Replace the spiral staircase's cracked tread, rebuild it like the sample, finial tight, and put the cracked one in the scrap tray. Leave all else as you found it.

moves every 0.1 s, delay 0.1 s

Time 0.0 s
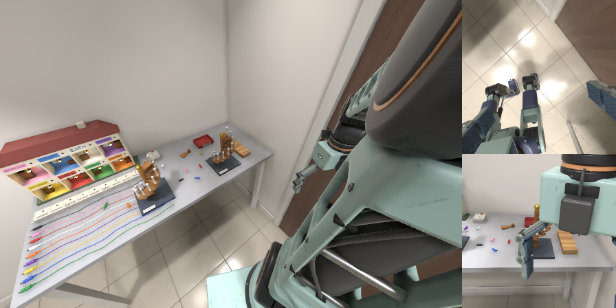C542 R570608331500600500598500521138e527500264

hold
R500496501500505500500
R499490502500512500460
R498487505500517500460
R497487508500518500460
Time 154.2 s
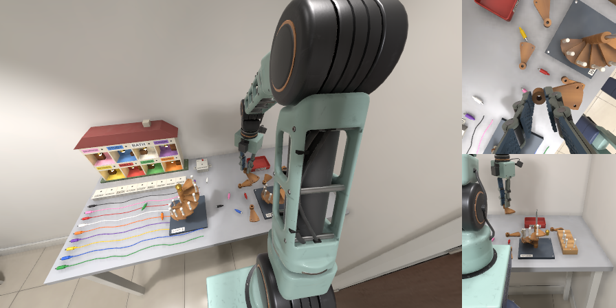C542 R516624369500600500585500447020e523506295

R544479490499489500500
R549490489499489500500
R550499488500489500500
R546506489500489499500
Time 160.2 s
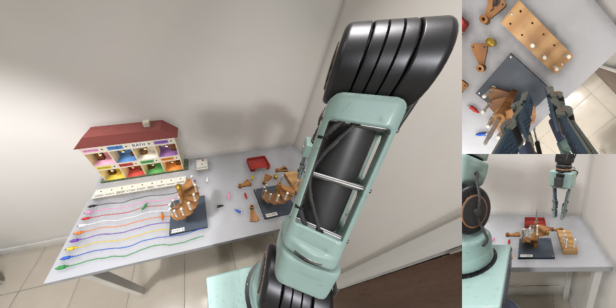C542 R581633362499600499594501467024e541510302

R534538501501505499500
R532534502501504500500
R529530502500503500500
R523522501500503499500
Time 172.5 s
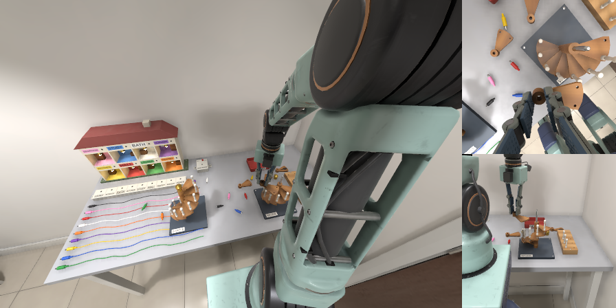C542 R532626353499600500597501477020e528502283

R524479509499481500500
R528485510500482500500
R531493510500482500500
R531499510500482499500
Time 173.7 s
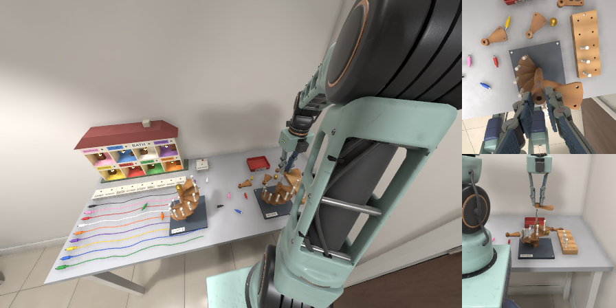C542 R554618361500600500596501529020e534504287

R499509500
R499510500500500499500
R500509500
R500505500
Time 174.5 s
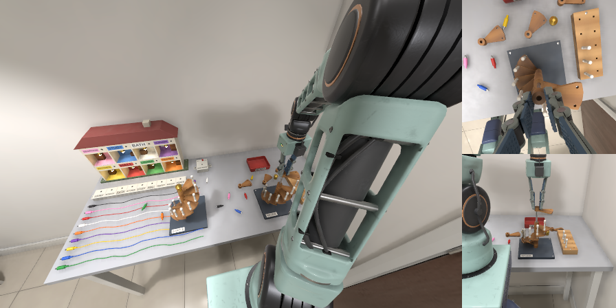C542 R554622361500600500596500529020e534504289

R500525500
R500526500
R500523500
R500519500
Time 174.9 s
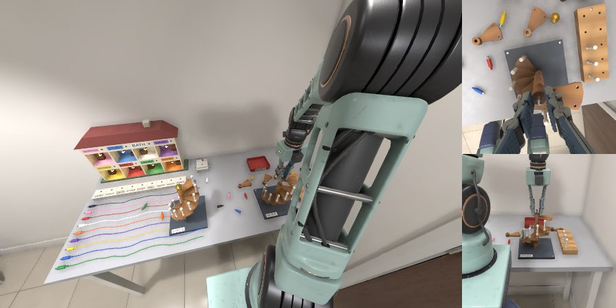C542 R554631361500600500596500529020e536506295

R500510500
hold
hold
R500500500500500500516
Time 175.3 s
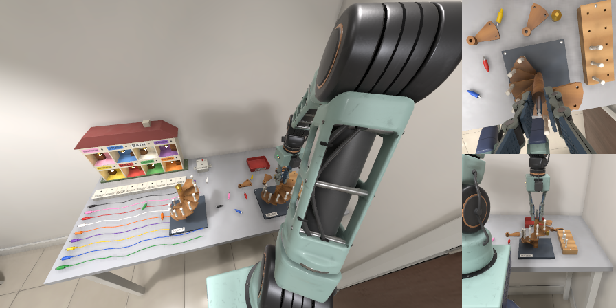C542 R554636361500600500596500529020e536508298

hold
R500499500
hold
hold
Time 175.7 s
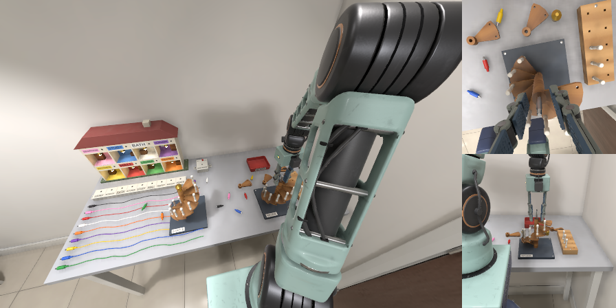C542 R554636361500600500596500529036e536507297

hold
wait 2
R500492500
R500483500
R500475500
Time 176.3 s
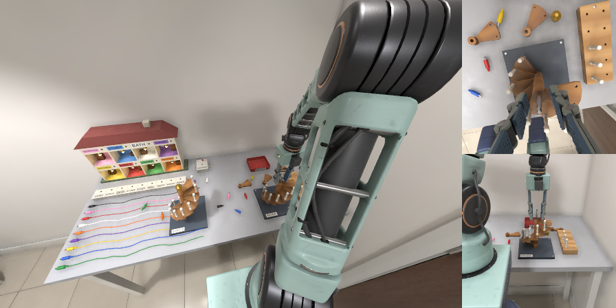C542 R554633361500600500596500529036e536507296

R500472500
R500469500500502500500
R501469501499504501488
R506473504499506501500
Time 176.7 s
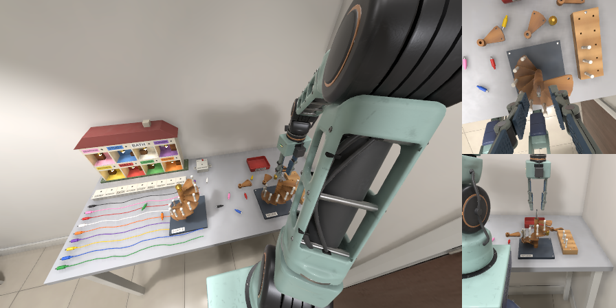C542 R554621361500600500596500527036e534504289

R512480507500507500500
R518497510500507500500
R523514513500508500500
R526528517500510500500
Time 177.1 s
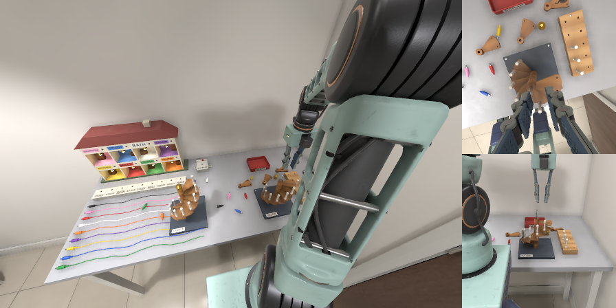C542 R560616364500600500599500517024e535504290

R527536517500512500500
R527540516500513500500
R527541516501513500500
R526541516501512499500
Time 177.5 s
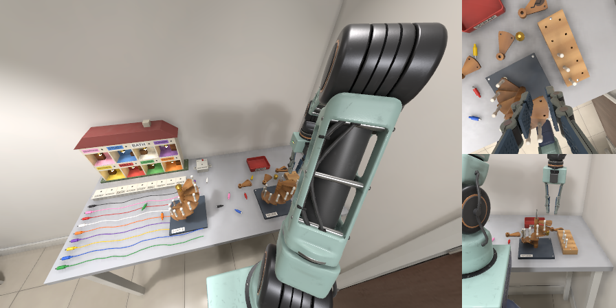C542 R571631372499600499600501499024e541511304

R526541515501512499500
R524538515501511499500
R522533513501510500500
R517524510501508500500
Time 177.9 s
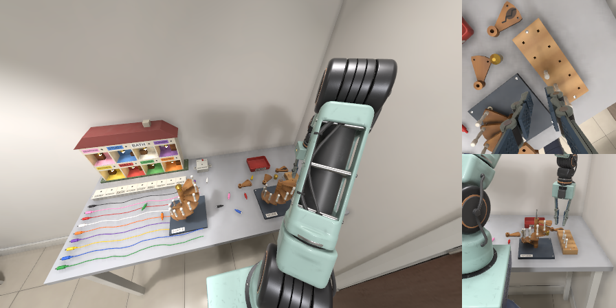C542 R582648378499600499598500482024e549522317

R512515507501505499500
R506507504500503499500
hold
hold
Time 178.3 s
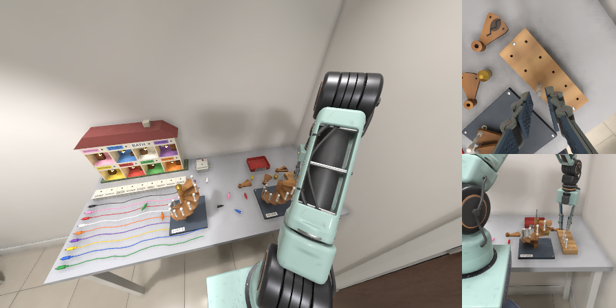C542 R587654381499600499597500475024e552528323

hold
R500506499
R500513499501500500500
R500516500
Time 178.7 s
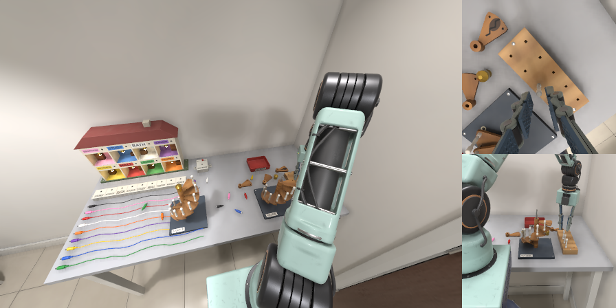C542 R587656381500600499597500475024e552528323

R500513500
R500508500
hold
hold
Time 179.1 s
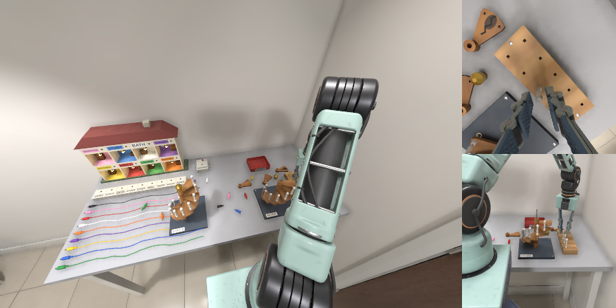C542 R587661381500600500597500475024e554531325

R500500500500500500476
hold
hold
hold
hold
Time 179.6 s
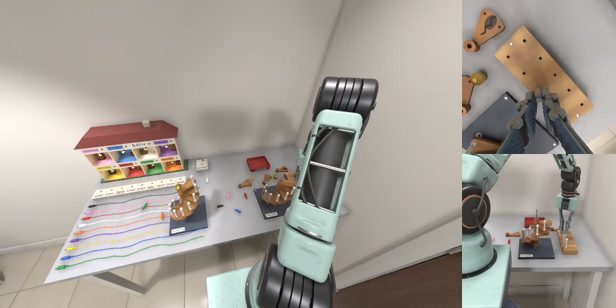C542 R587661381500600500597500475009e554531325

hold
hold
hold
R500491500
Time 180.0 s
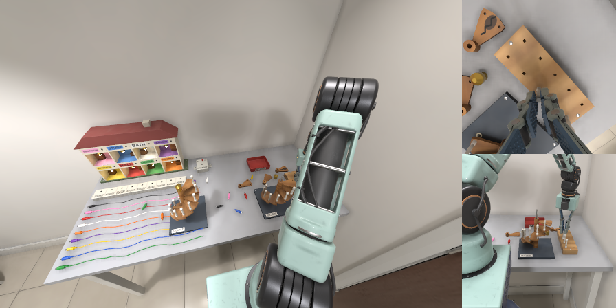C542 R587661381500600500597500475008e554531325

R500481500
R499471498
R497466496
R493459491
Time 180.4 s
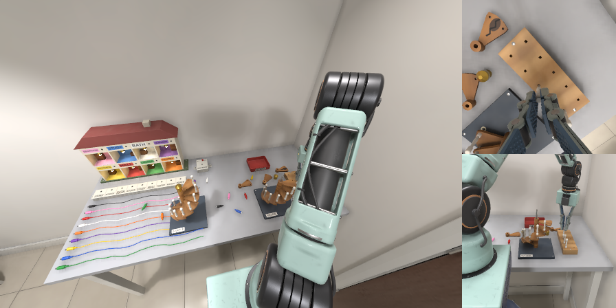C542 R587653380500600500597500475008e552527322

R489455485
R486455480
R483458476
R480462472
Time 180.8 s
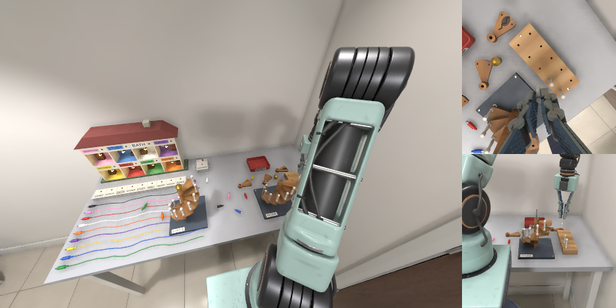C542 R582634375500600501597500475008e546516310

R477466469
R478474470
R480484473
R486497482
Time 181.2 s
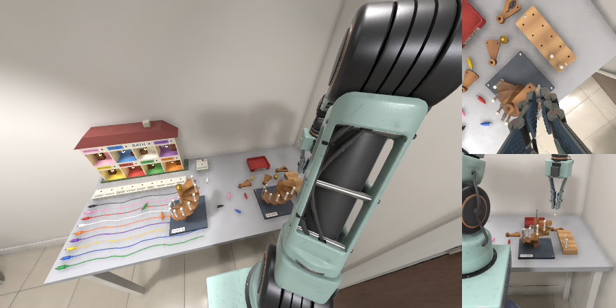C542 R573620362500600501597500475008e538506294

R492506490
R497507496
hold
hold
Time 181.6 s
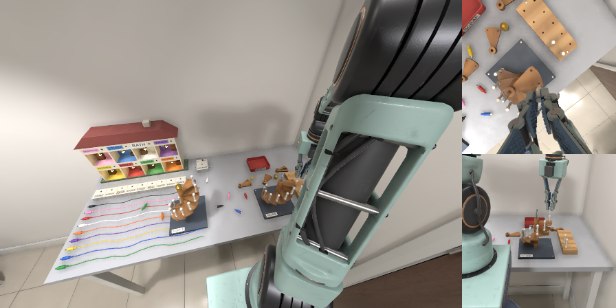C542 R569620356500600500597500475008e536504289

hold
hold
R500505500
R500510501
R500511501
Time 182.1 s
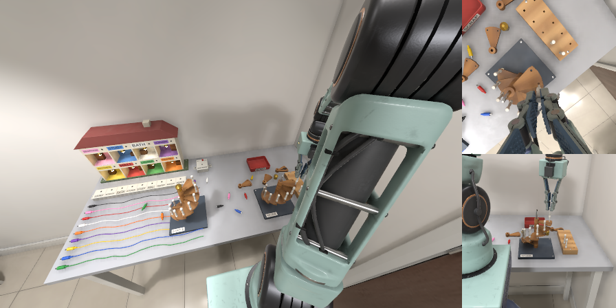C542 R569621356499600500597500475008e536505289

R500509500
hold
hold
hold
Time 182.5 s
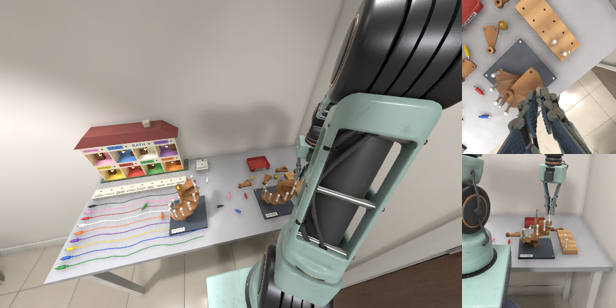C542 R569625356500600500597500475008e537505291

R500505500
R500510500
R500510500
R500507500
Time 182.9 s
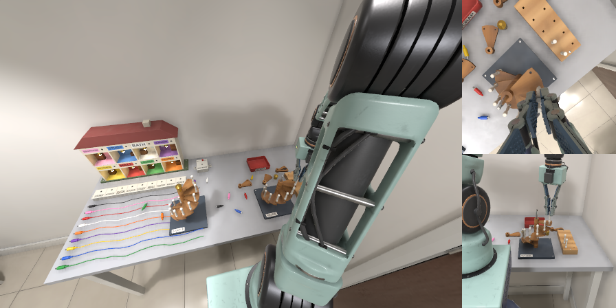C542 R569627356499600500597500475008e537506292

R500504500
hold
hold
hold
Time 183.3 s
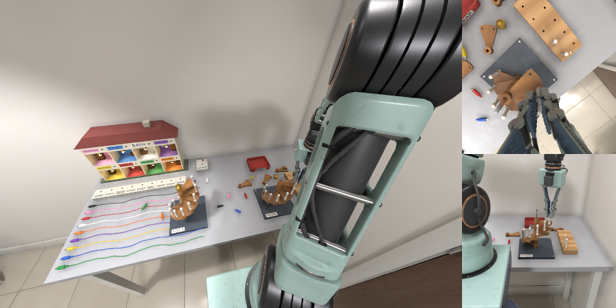C542 R569629356500600500597500475008e537506293

R500500500500500500516
hold
hold
hold
hold
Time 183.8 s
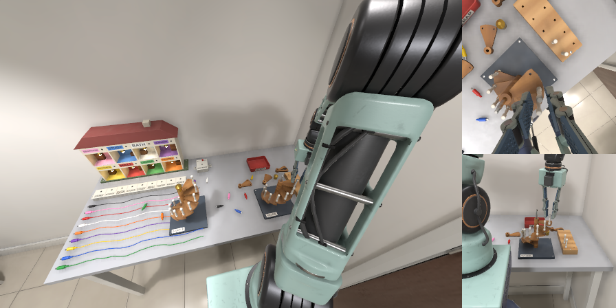C542 R569629356500600500597500475024e537506293

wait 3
R500491500
R499480500
R496467501500501500500
R491460504500502500512
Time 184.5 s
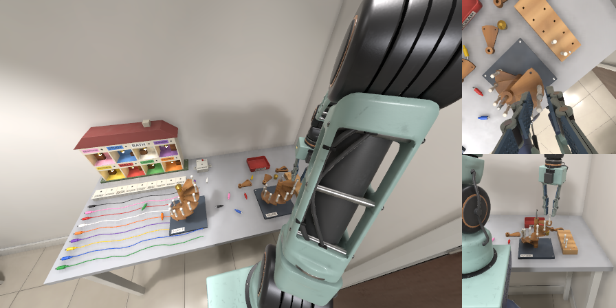C542 R569625356500600500597500475024e536505291

R481465509500503500500
R470477513499503500500
R461494518499503500500
R456510520500503500500
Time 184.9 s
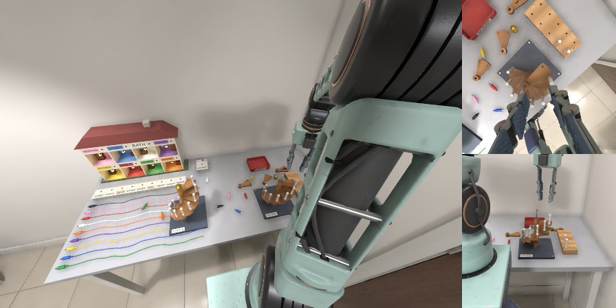C542 R561610360500600500596500471036e533503285

R456523520500503500500
R459530518500503500500
R462533518500503501500
R463536517501503501500
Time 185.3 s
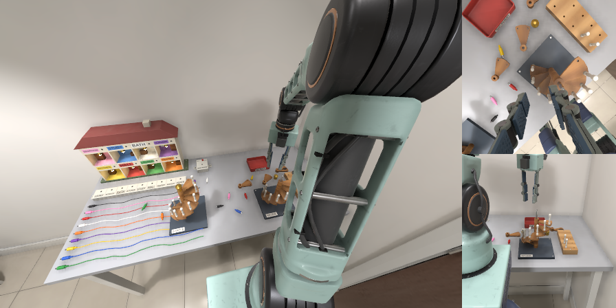C542 R543618368501600499594499467036e530505293

R464538516501503501500
R466538515501503500500
R469540515501503500500e493517530
R470542514501503500500
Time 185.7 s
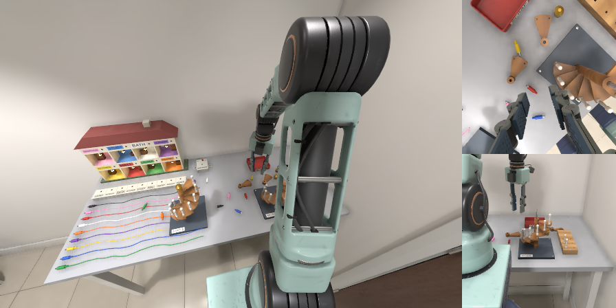C542 R527635375500600499593500462036e526511305

R472543512500503501500
R473544511500503501500
R478544510501503500500
R483540508501502500500
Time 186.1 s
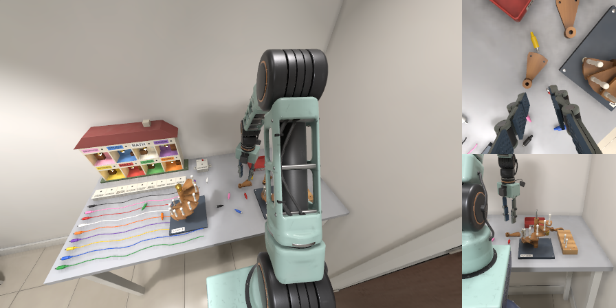C542 R514653380500600498591499458036e521520320

R490531505501502501500
R496522502
R499510501
hold
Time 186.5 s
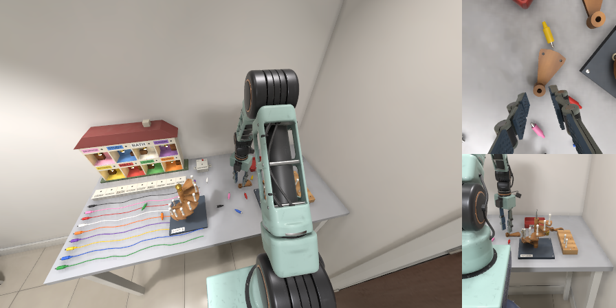C542 R509668382500600499589500455036e517529328

hold
R500500500
R500501500
R501505500
R503509500
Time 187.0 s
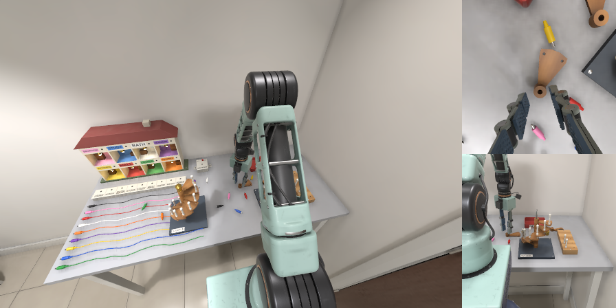C542 R509668382500600500589500455036e517529329

R503511501
R501510500
R500506500
hold
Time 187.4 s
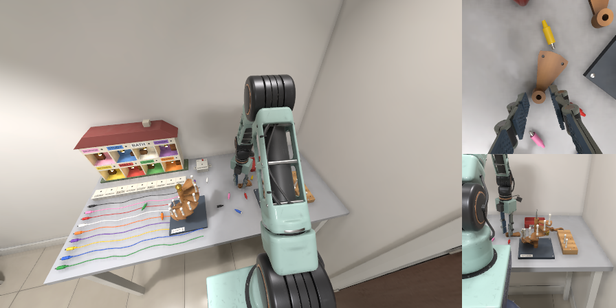C542 R510673382499600499589500455036e518532331

hold
R500500500500500499464
hold
R500500500500500500500
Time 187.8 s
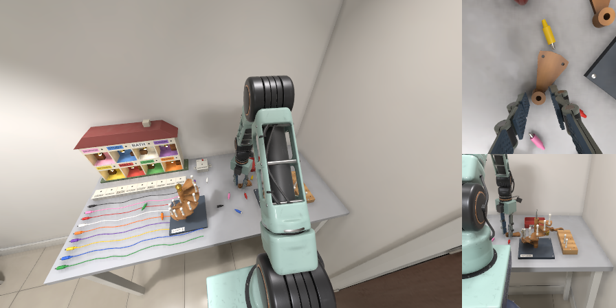C542 R510673382500600500589500455036e517532331

R500500500
hold
hold
hold
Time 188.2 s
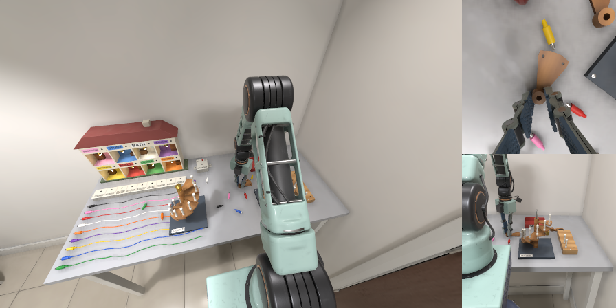C542 R510673382500600500589500455020e517532331

hold
R500491500
R500480500
R501468499
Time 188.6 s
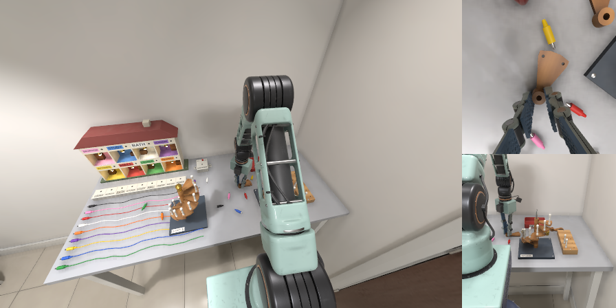C542 R510672382500600500589500455020e517531330

R502460499
R503453499
R505450497
R507449496500499500500
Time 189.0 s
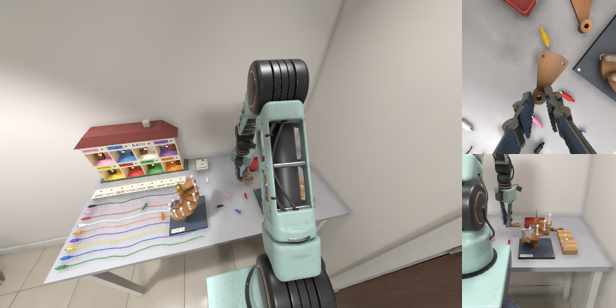C542 R511655382500600500589500455020e519522321

R509449495
R512451493
R516453492
R522456489499499500500
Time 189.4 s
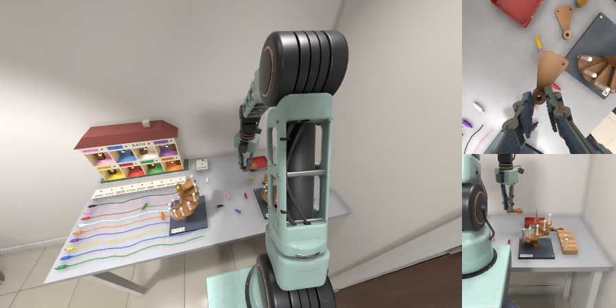C542 R515633380500600501590501456020e522512308

R527460487
R534468483
R540477479
R545489477
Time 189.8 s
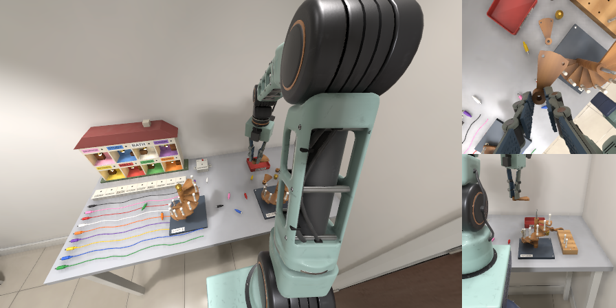C542 R526616374499600501590501457020e526506295

R544499478499499499500
R541507479
R536511482
R528510486
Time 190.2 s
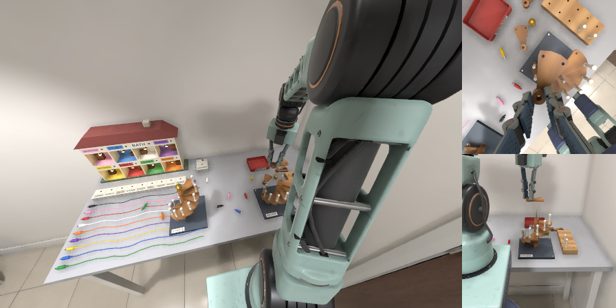C542 R545614365499600500591500458020e529504288

R518507491
R509504495
hold
hold
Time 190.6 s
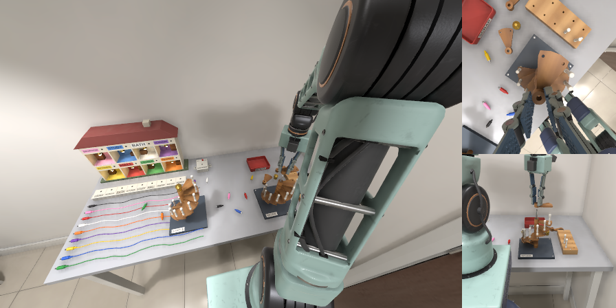C542 R554617360500600500591500458020e531504287

hold
hold
R499504501501500501500
R499509501
R500510501
